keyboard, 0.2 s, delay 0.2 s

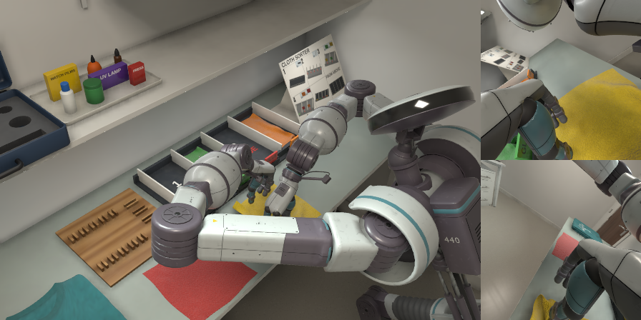R 139 1071 976, -7 99 -9, -67 -11 -74, 40, tips 17 8 153, 30 68 155, 6 69 155. L 101 1095 1169, 1 100 1, -67 1 -75, 40, tips 17 -8 153, 30 -68 154, 6 -69 154. Base. Camera 1131, 1 63 78, 100 -2 0

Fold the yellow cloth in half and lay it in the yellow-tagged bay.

R> a5 f8 s7 k1 j1 L> f4 x1
